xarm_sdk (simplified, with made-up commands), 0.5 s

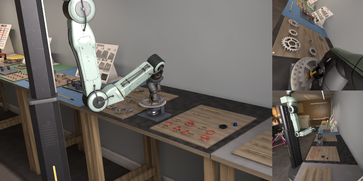R 435 191 90, 8 1 -100, 15 99 3, 24, tips 23 27 129, 23 86 130, 8 54 78, -14 50 69. Base. Camera -66 -1510 691, 22 93 -29, 96 -26 -8
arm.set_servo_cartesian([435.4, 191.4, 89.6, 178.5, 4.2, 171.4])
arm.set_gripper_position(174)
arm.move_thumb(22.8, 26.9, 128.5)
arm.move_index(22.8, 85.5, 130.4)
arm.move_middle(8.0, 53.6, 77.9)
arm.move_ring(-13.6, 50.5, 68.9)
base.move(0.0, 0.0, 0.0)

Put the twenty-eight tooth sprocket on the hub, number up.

arm.set_gripper_position(180)
arm.move_thumb(22.8, 25.9, 128.7)
arm.move_index(22.7, 86.5, 130.5)
arm.move_middle(8.0, 52.8, 78.5)
arm.move_ring(-13.6, 50.1, 69.4)
